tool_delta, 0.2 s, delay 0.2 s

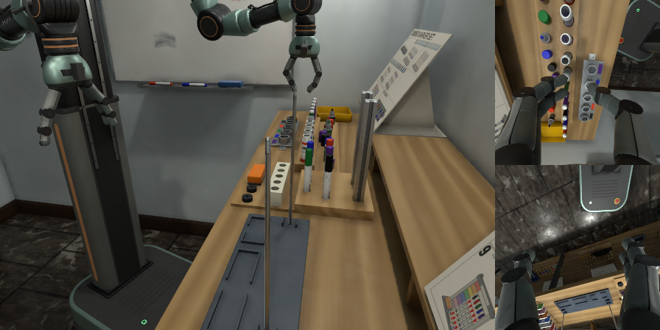R -354 203 660, 0 100 0, 52 0 85, 126, tips 0 -75 146, 12 74 147, -12 74 147. L 166 197 1031, -1 100 0, -98 -1 21, 30, tips 0 24 146, 12 -23 147, -12 -23 147. Base. Camera 1201, -1 41 91, 100 2 0

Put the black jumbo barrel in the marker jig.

R500497501500500500500 L503502499500500500501t500500500i500500500m500500500 B501505494
